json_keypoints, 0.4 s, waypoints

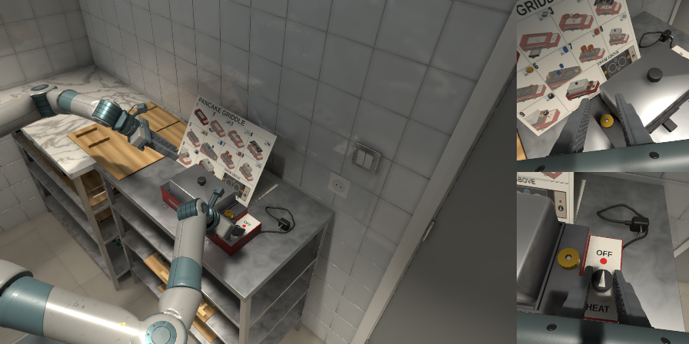R 717 -383 73, 65 1 -76, 2 -100 0, 33. L 719 -59 205, 62 -34 -71, -48 -88 0, 41. Base. Camera 170 -940 981, 58 50 -65, 69 -72 5
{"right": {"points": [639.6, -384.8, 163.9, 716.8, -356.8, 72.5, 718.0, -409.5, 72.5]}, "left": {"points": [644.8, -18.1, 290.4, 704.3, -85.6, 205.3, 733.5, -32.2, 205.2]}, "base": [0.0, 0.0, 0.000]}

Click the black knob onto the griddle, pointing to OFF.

{"right": {"points": [639.8, -385.2, 164.7, 716.9, -372.6, 73.0, 717.5, -393.2, 72.9]}, "left": {"points": [644.0, -17.7, 291.1, 703.6, -85.1, 206.1, 732.8, -31.8, 206.1]}}
